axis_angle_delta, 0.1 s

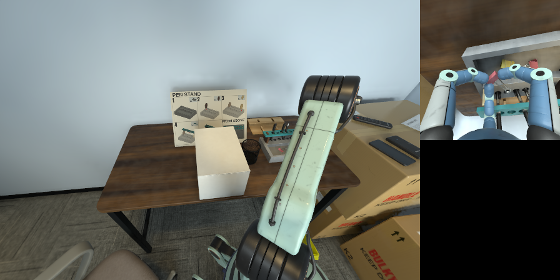R -61 -624 809, 9 -10 -99, 100 0 9, 17, tips 0 -11 130, 21 11 131, -13 6 131. Base. Head -58 42. Camera 32 139 1384, 40 -63 -67, -85 -53 0

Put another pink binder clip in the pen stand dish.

position: 0.0 0.0 -0.2; rotation: 0.09 -0.14 -0.99 3.0; gripper: 0.2; thumb: 0.0 0.0 0.0; index: -0.5 -0.1 -0.2; middle: 0.5 -0.1 -0.3
base: 0.0 0.0 0.0
